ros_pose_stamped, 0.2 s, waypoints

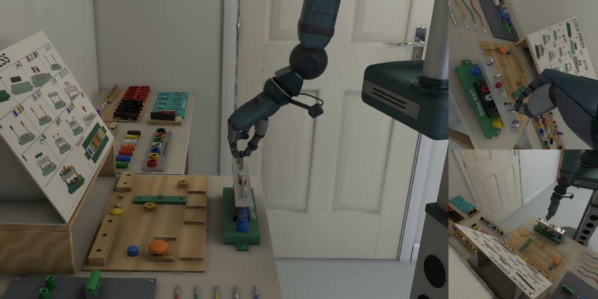R 201 423 145, 30 2 -95, -7 100 0, 2, tips 15 35 124, 16 60 125, 7 45 63. Base. Camera -768 759 558, 89 -27 -37, -28 -96 3
pose: {position: {x: 0.2015, y: 0.4226, z: 0.1446}, orientation: {x: -0.033, y: 0.987, z: 0.005, w: 0.154}}
gripper: {position: 0.0020}
thumb: {thumb_x: 0.0149, thumb_y: 0.0353, thumb_z: 0.1243}
index: {index_x: 0.0156, index_y: 0.0597, index_z: 0.1254}
middle: {middle_x: 0.0069, middle_y: 0.0449, middle_z: 0.0630}
base: {forward: 0.0000, left: 0.0000, turn_left: 0.000}

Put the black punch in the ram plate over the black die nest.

pose: {position: {x: 0.2005, y: 0.4228, z: 0.1415}, orientation: {x: -0.034, y: 0.988, z: 0.005, w: 0.153}}
gripper: {position: 0.0000}
thumb: {thumb_x: 0.0158, thumb_y: 0.0481, thumb_z: 0.1199}
index: {index_x: 0.0175, index_y: 0.0476, index_z: 0.1205}
middle: {middle_x: 0.0069, middle_y: 0.0450, middle_z: 0.0631}
base: {forward: -0.0001, left: 0.0000, turn_left: 0.000}
